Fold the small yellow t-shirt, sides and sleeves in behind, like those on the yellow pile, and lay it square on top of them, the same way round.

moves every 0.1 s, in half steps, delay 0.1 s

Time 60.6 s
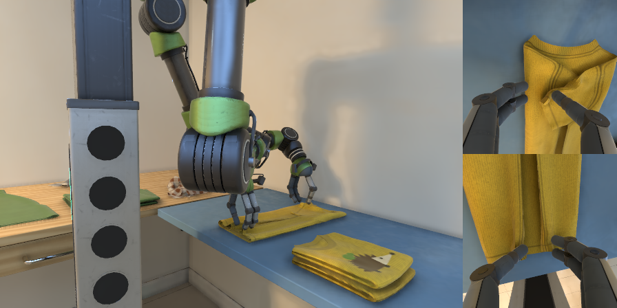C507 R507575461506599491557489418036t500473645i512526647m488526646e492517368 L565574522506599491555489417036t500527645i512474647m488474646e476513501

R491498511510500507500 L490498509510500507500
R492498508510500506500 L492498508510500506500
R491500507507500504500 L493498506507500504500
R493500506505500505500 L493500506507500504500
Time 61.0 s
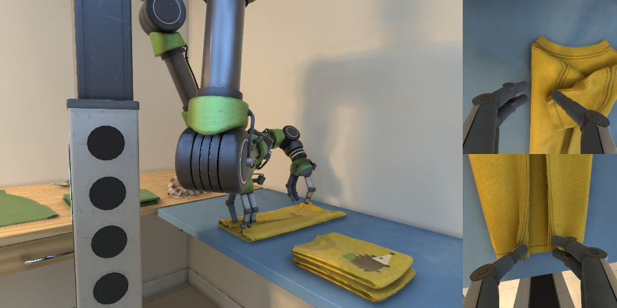C507 R506575463502600497557496418036t500473645i512526647m488526646e491517367 L564574524502600497555497417036t500527645i512474647m488474646e476513501

R495500504505500503500
hold
R498500501502500501500 L496498501502500501500
hold
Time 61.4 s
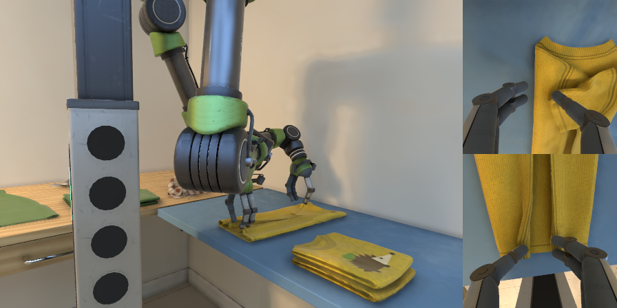C507 R505575464501600500557499418036t500473645i512526647m488526646e491517366 L563574524500600500555500417036t500527645i512474647m488474646e476513501

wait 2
R498498499
hold
R499498498 L498496499
R501498496 L498492499
R506498490 L494486500
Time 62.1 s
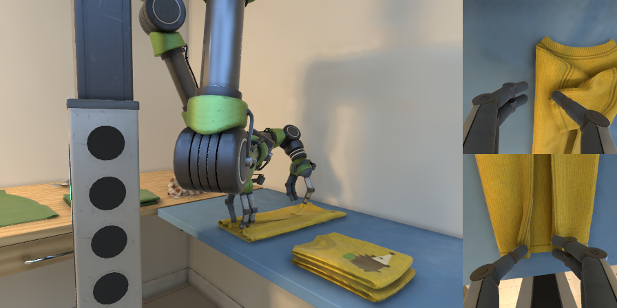C507 R505575464500600500557500418036t500473645i512526647m488526646e491516366 L563573525500600500555500417036t500527645i512474647m488474646e476513501

R508496483 L492482500
R514490475 L490476501
R517482470 L490472501
R519472470 L490472501
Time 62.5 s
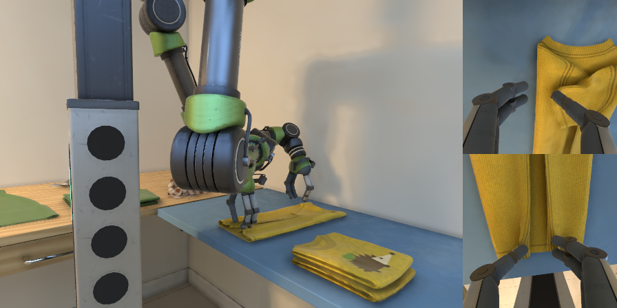C507 R506574462500600500557500418036t500473645i512526647m488526646e490516365 L562571525500600500555500417036t500527645i512474647m488474646e475513500

R519466470 L490474501
R516466475 L492480500
R513472480 L494486500
R507482488 L496490499
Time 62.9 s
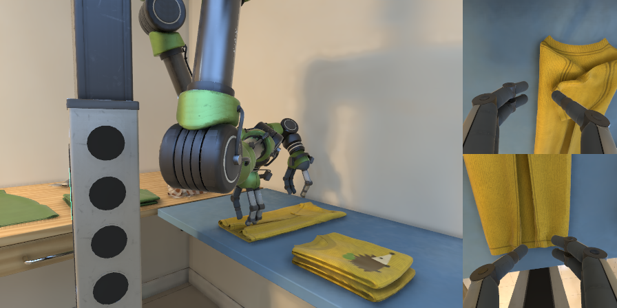C507 R510569457500600500557500418036t500473645i512526647m488526646e487515362 L561567525500600500555500417036t500527645i512474647m488474646e474513500

hold
hold
hold
hold
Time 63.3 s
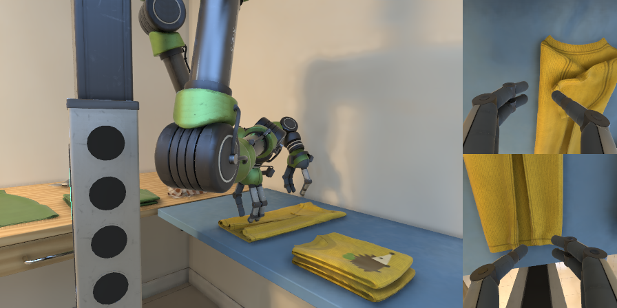C507 R511567456500600500557500418036t500473645i512526647m488526646e486515362 L560566525500600500555500417036t500527645i512474647m488474646e474513500

R504498501501498498500 L498500501501504498500
R514498504502494493500 L499500502503508497500
R526498511505490488500 L498500507507512494500
R538496516506484484500 L498498509510518491500
R552494521508478477500 L497498511513524486500
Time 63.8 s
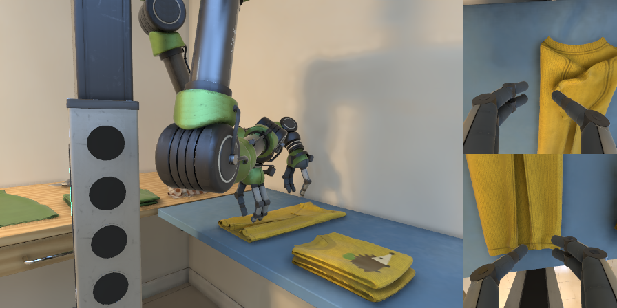C507 R513567457504600502559499420036t500473645i512526647m488526646e486515363 L560566526502600502552501414036t500527645i512474647m488474646e474514500

R563492524509474473500 L499496513516530483500
R572490526510470468500 L499494513520536482500
R575488529511468466500 L499494513522538481500
R577484530511466466500 L501492510522540481500
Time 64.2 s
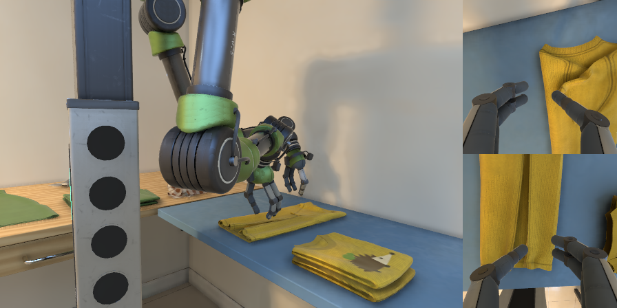C507 R524566461518598508570493429036t500473645i512526647m488526646e486516367 L561566528512599510537505407036t500527645i512474647m488474646e471514499

R577482530509466464500 L501492510522540481500
R577480530509466464500 L502490508519540480500
R575480529507464465500 L502490506519540480500
R574478527507464465500 L502488506520540482500
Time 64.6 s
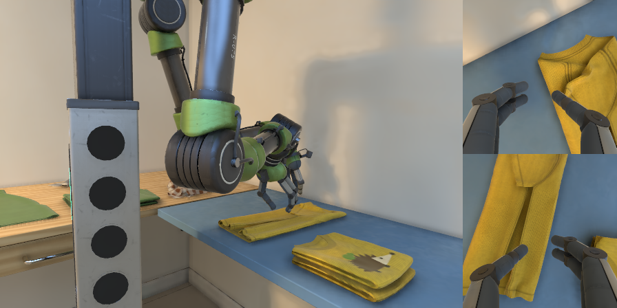C507 R537563466534592518580482443036t500473645i512526647m488526646e487517372 L561565530526595517516514402036t500527645i512474647m488474646e468515497

R572476528505464465500 L503486503522540481500
R569476524505464465500 L502486501522540481500
R567476525503464466500 L502486499522540483500
R563476524503462466500 L502486499522540483500
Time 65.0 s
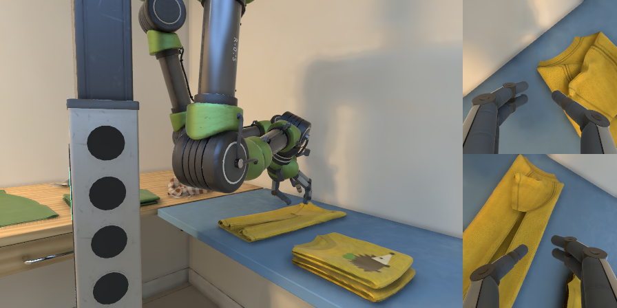C507 R549560471546584530585468459036t500473645i512526647m488526646e489518377 L562563531540589521496525403036t500527645i512474647m488474646e465516496

R561474524501462466500 L503486497520540484500
R556474524501462466500 L501486498520542484500
R554474522499462467500 L503484497523542485500
R552476521500462469500 L503484495523542485500
